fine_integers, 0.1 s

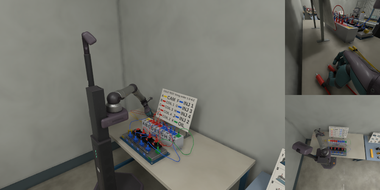R 607 141 11, 35 -40 -84, -68 -73 6, 15, tips 17 26 107, 17 67 108, 6 43 74, -10 40 66, -21 39 60. Base. Camera -579 -1273 903, 56 76 -32, 79 -61 -4
60713,14079,1071,26042,-10030,7183,1460,1735,2556,10672,1733,6700,10786,612,4333,7411,-962,4038,6571,-2102,3911,5965,0,0,0

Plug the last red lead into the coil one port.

60883,13825,465,26322,-10316,7376,1057,1735,2856,10472,1833,6200,10586,612,4333,7212,-962,4038,6371,-2102,3911,5765,4,4,0
